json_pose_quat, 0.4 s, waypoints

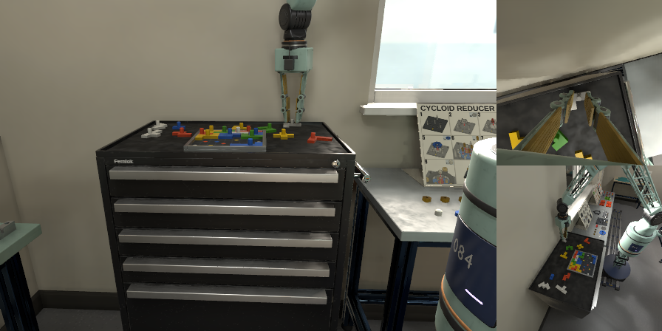R 346 -779 39, -2 -5 -100, -92 39 0, 30. Base. Camera 454 425 232, 5 -95 -31, -100 -5 0
{"arm": {"position": [0.346, -0.779, 0.039], "rotation": [0.023, 0.552, -0.833, 0.014], "gripper": 0.030}, "base": [0.000, 0.000, 0.000]}

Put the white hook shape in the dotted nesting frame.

{"arm": {"position": [0.346, -0.778, 0.037], "rotation": [0.023, 0.552, -0.833, 0.015], "gripper": 0.000}}
